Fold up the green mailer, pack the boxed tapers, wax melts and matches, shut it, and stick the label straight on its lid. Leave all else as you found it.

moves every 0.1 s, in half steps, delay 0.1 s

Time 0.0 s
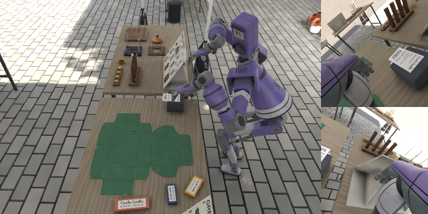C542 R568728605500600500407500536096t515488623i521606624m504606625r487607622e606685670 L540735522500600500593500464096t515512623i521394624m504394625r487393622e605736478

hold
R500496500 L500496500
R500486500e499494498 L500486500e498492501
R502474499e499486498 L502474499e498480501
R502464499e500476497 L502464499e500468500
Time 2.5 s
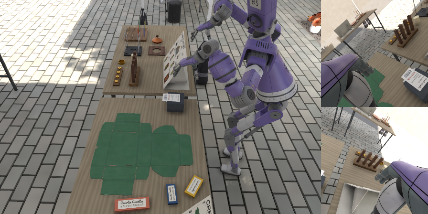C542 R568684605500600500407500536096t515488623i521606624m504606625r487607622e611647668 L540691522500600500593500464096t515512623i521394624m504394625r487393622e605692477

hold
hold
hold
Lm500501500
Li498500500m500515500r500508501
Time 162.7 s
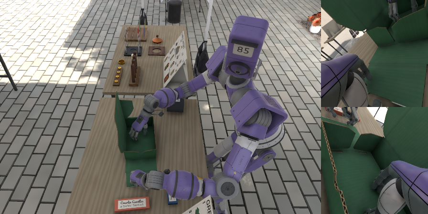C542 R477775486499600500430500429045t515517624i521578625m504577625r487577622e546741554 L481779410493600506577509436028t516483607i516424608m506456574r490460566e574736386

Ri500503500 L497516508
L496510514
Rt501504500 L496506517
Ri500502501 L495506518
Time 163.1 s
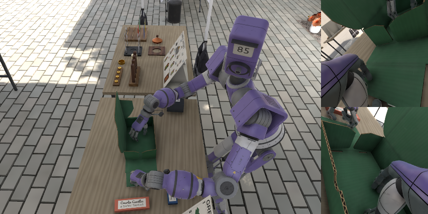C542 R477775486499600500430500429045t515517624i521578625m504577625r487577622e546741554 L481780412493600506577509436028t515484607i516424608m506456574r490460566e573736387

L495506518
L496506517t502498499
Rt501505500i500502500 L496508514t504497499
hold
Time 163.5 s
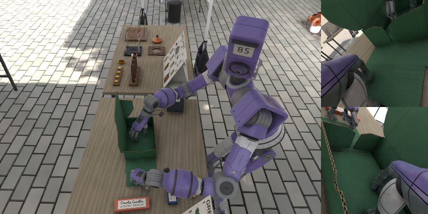C542 R477775486499600500430500429046t514516624i521577625m504577625r487577622e546741554 L481780413493600505577509436030t512485607i516424608m506456574r490460566e573737387

Rm499500500 Lt506496499
L495504512t507496499
Rt502506500i500501501 L495492512t507496498
Rm501500500 L495478515t508496498
L493464519t508495497
L494458527503498500500
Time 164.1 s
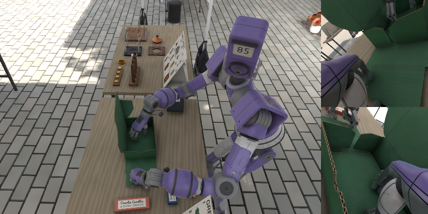C542 R477775486499600500430499429046t514516625i520576626m504576625r487577622e546741554 L480775414493600505576509436029t514484607i516424608m506456574r490460566e573736386

Rt503508499i501502500 L495460534504498502500t508496497
L494462539507498505500
L493468543508500506500t508497498
L493480538509500508500t507498498
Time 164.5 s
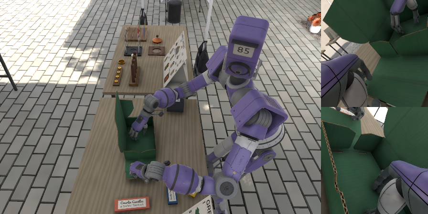C542 R477775486499600500430499429046t514516624i520577625m505577625r487577622e546741554 L480766418490599508576513437026t516481606i516424608m506456574r490460566e572735385

Rt503506500 L496506493512504514500
Rt502507500i500497500m499498500 L500532445516510518500t503502500
Rt501509500i500495500 L503554439520510520500
L503560460517508520500t496503501
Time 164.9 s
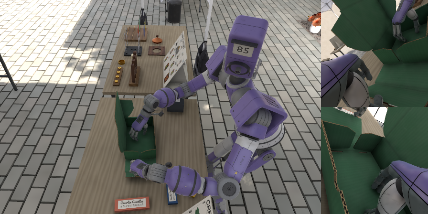C542 R477775486499600500430500429045t514516624i521577625m504576625r487577622e546741554 L480769413479596521570530435025t522480605i516424608m506456574r490460566e577737385

Rt501510499m500499500 L501554492512504514500t495503501
Rt501509499 L496538514t495502501
R504532502t501507500i500497500 L494520532497500497500
L491504542493502492500
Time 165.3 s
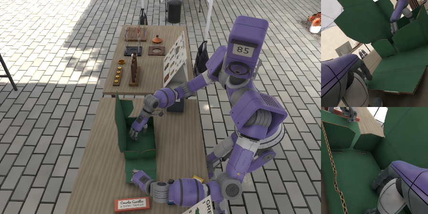C542 R477775486499600500429500429045t514516624i521576625m504575625r487577622e546741554 L480777413474593526567537435027t517482606i516424608m506456574r490460566e578740388

Rt501506500i500498500 L493484543491504489500t500501500
Rt501505500 L493464538488508489500
Rm500501500 L494452532488510489500
L494452532489510488500
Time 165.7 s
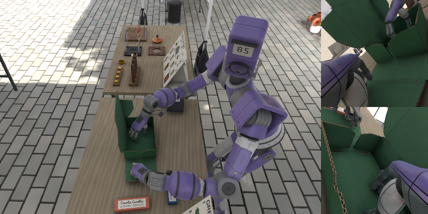C542 R477775486499600500430500429045t514515624i520576625m504575625r487577622e546741553 L479772422482596520566527430028t516483607i516424608m506456574r490460566e573737388

L495454534493510492500
L496456535497512497500
Rt501506500 L496456535500512500500t500499500
Rt501507500 L495454536500514500500
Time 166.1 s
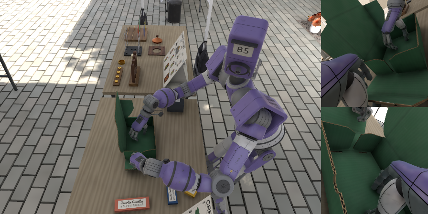C542 R477775486499600500430500429045t514515624i520576625m504575625r487577622e546741553 L479762429487598517561521424028t516484607i516424608m506456574r490460566e568734388

L494462539500514500500
L494470545502512499500
Rm500499500 L494472548502512499500
L494474553502512499500
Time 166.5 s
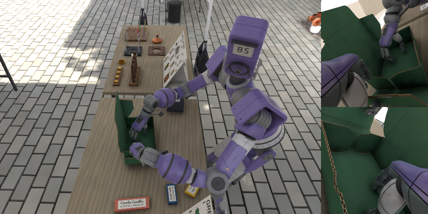C542 R477775486499600501430500429045t514515624i520576625m504575625r487577622e546741553 L479753437489598518553521418030t514485608i516424608m506456574r490459567e562732391

L492478573502516499500t502497498r500501499
L491484593502520499500t503496498
L490500599502522499500
Rt502506500m500501500 L493508589502522499500t504496498
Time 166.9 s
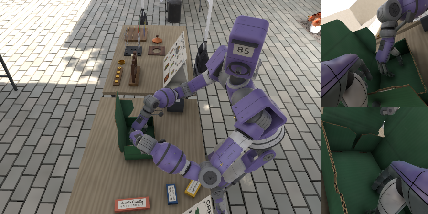C542 R477775486499600501429500429045t514515624i520576625m504574625r487577622e546741553 L478747453491598518541521411029t514484607i516424608m506456574r490459566e553729399

Rt502505500 L499486533504518499500r500502499
L504456468504514499500
L510458417504510499500t501499499
Rt501506500 L517480400504510499500r500500501
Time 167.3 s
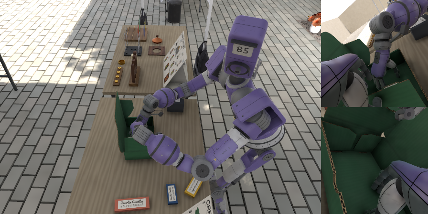C542 R477775486499600500430500429045t514515624i520576625m504575625r487577622e546741553 L480741453494598521528522406025t518480605i516424608m506456575r490460565e550726398

L517496395504512499500t499501500
Rt501507500 L516498396503512500500t498503501
L516498393503510500500r500499500
Rm500499500 L516502393502510499500
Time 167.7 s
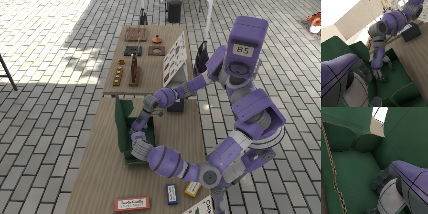C542 R477775486499600500430500429045t514515624i520576625m504575625r487577622e546741553 L483739433495597523521524405027t517482606i516424608m506456575r490460566e556723388

L512522404503512500500
L507542417503512500500
L502536451
Rt501506500m500501500
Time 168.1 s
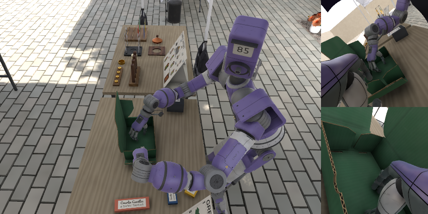C542 R477775486499600501430500429045t514515624i520576625m504574625r487577622e546741553 L486744414496596526513527404028t516483606i516424608m506456575r490460566e558720384

L497502500500500500500
Rt501505500
hold
Rt501506500
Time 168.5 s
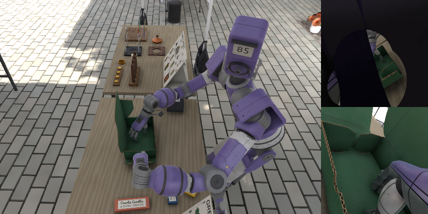C542 R477775486499600501430500429045t514515624i520576625m504575625r487577622e546741553 L486745413496596526513527404028t516483606i516424608m506456575r490459566e558720384

Lt500502504i500497506m500500504r500501501
Lt503509512i500488514m499495522r500502513
Lt500518516i502478515m498472543r499493537
Lt498524512i504477509m498449543r497456552
Lt498518505i504488503m499450525r498439540
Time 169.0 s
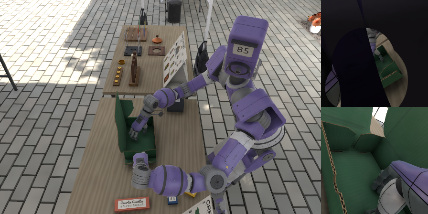C542 R477775486499600501430500429045t514515624i520576625m504575625r487577622e546741553 L486745413496596526513527404071t517501624i518400624m504430619r489450607e558720384

Lt499510500i503498501m500471507r499450516
Lt499504499i502498500m500483500r500472500
Lr500487498
hold
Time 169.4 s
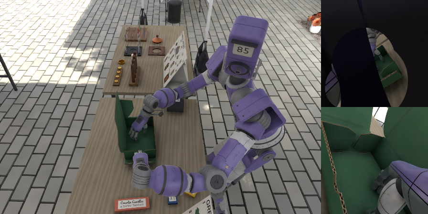C542 R477775486499600501430500429045t514515624i520576625m504575625r487577622e546741553 L486745413496596526513527404096t515511623i521396625m504397626r488397623e558720384

L496502498t500497501i500503501m500503500r500501499
L492504494t500491502i500508501m500510500r500509499
L489508488t500489501i500511500m500512500r500511500
L491516481t500488500m500511500r500512500
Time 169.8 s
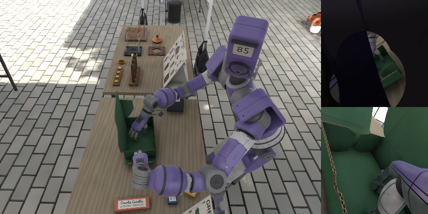C542 R477775486499600501430500429045t514515624i520576625m504575625r487577622e546741553 L486745412496596526513527404084t515504625i521405627m504403625r488402621e557720384

L496522477t500490499i500504498m500512500r500512500
L500526479t500491500i500506499m500505500r500505500
L498530483i500505500m500505500r500505500
L496532490499500498500i500505500
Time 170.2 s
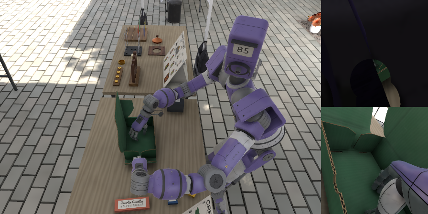C542 R477775486499600501430500429045t514515624i520576625m504575625r487577622e546741553 L486750407496596526513527405064t515492625i521413625m504413626r488412622e557720384

L497534497t500496500i500502500
L497532503502500499500t500499500i500502500
L497532508503500500500t500496500i500503500m500502500
L495530515504500502500t500501500i500501500m500501500
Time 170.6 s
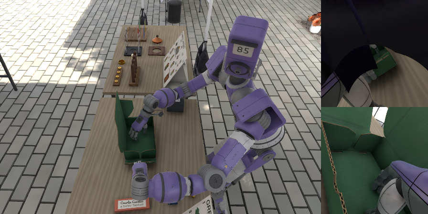C542 R477775486499600501430500429045t514515624i520576625m504575625r487577622e546741553 L486756408497596527513527405059t515490625i521415625m504415626r488415622e557721386

L495528518506500500500
L493524522506500500500i500499500m500499500
L494518527
L494512529503500500500
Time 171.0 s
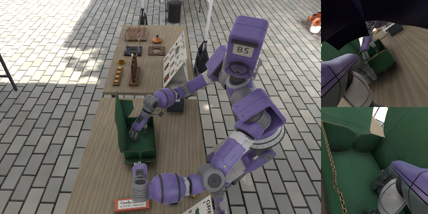C542 R477775486499600501430500429045t514515624i520576625m504575625r487577622e546741553 L485762413496595531512531406059t515490625i521416625m504416626r488415622e557724388

L494504532506500500500
L489486542510500502500
L485470556513500502500
L484468564517500501500
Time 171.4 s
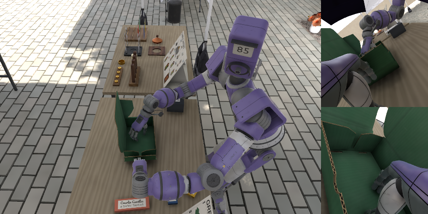C542 R477775486499600501430500429045t514515624i520576625m504575625r487577622e546741553 L484760421495593536512536407059t515490625i521416625m504416626r488415622e556727391

L487474567521500503500
L490484570521500503500
L491494572520500501500
L490502570515500502500
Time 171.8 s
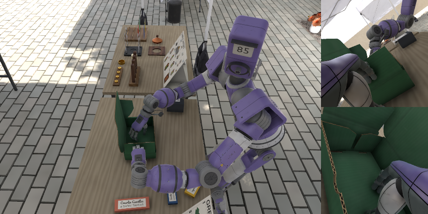C542 R477775486499600501430500429045t514515624i520576625m504575625r487577622e546741553 L482754436493587548511549413059t515490625i521416625m504416626r488415622e555731397

L490510570508500501500
L490514562496500498500e494508521
L491518550485500498500i500497500
L493522538475500495500
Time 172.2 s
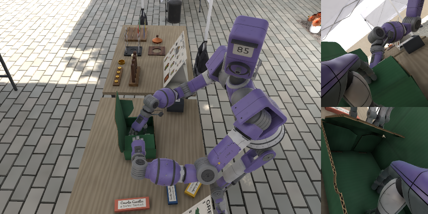C542 R477775486499600501430500429045t514515624i520576625m504575625r487577622e546741553 L480756450493586550511551415059t515490625i521416625m504417625r488415622e554733402

L494526529469500495500t500498500i500502500m500501500r500503500
L487528519465500496500t500496500i500503500
L484528512464500495500t500490499i500506500m500503500r500505500
L486524505464500495500t501483498i500509500m500506500r500506500
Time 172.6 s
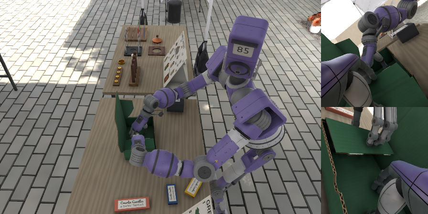C542 R477775486499600501430500429045t514515624i520576625m504575625r487577622e546741553 L479761455496596529512529405055t515488625i521418625m504417625r488417622e550730405

L493520501466500495500t500492499i500504500m500503500
L496516501470500497500t499496500i500503500m500504500r500505500
L494516502473502497500t499497500i500502500m500503500
L496516498483502496500t499494500i500505500m500505500r500505500
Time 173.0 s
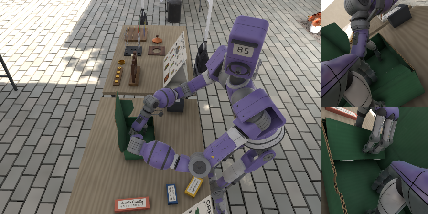C542 R477775486499600501429500429045t514515624i520576625m504575625r487577622e546741553 L478765454499600505513505401044t516482624i521423625m504422625r488424622e546727406

L497516497t500495500r500504500
L498516494500502500500t500494500m500504500r500504500
L498514494t500493499i500504499m500504500r500504500
L498512494t500492499i500505500m500504500r500504500
